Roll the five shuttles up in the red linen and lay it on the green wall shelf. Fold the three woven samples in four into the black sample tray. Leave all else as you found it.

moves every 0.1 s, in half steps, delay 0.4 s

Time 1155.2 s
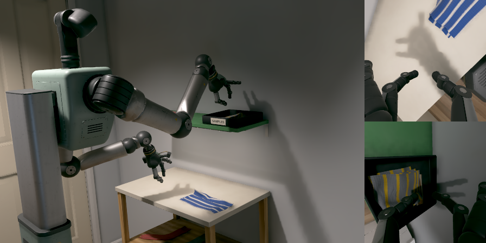C510 R555563700545579542558439554028t500476645i523602629m500522646r477602629e498573612 L470654706529592527477535409028t500523645i523398629m500478646r477397629e372619653

R500504500499500501500
R501510501
R504514504499500501500
R506518503497500503500
R506520503496500504500
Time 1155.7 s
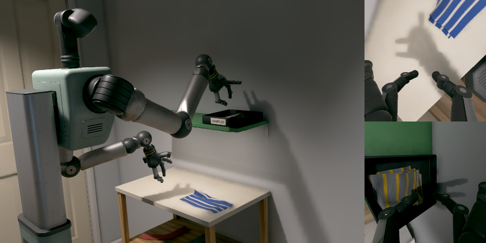C510 R556564700545579541558439554028t500476645i523602629m500522646r477602629e498572613 L470654706529592527477535409028t500523645i523398629m500478646r477397629e372619653

R506522505496500504500
R504522504496500504500
R506520500497500503500
R510518495497500503500
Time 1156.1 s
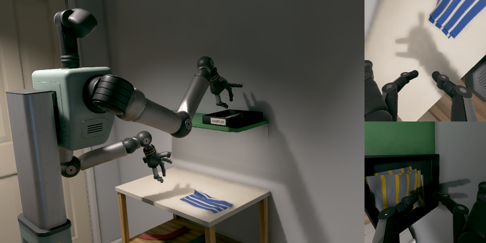C510 R557568701543581540559442556028t500476645i523602629m500522646r477602629e498572613 L470654706529592527477535409028t500523645i523398629m500478646r477397629e372619653

R515518490
R518510484
R516504480
R518500478
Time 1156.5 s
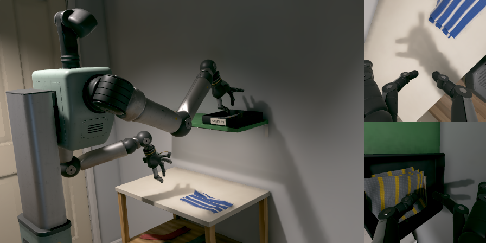C510 R559573702540584537561445557028t500476645i523602629m500522646r477602629e498571613 L470654706529592527477535409028t500523645i523398629m500478646r477397629e372619653

R516500477499500501500
R516498477
R518498478
R519500477
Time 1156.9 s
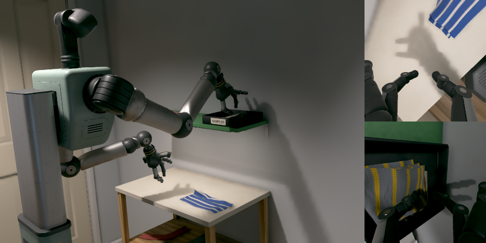C510 R563575698540584537561445557028t500476645i523602629m500522646r477602629e499573611 L470654706529592527477535409028t500523645i523398629m500478646r477397629e372619653

R519500477
R520500475
R519500477
R518500478
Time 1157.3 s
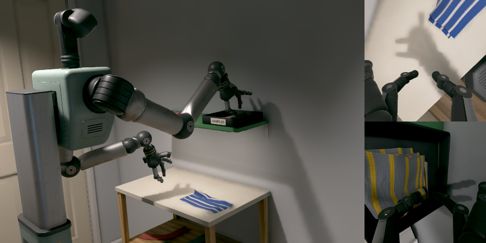C510 R567575693540584537561446558028t500476645i523602629m500522646r477602629e500573610 L470654706529592527477535409028t500523645i523398629m500478646r477397629e372619653

R515498478
R512494481501500499500
R507490484503500497500
R501482484504500496500
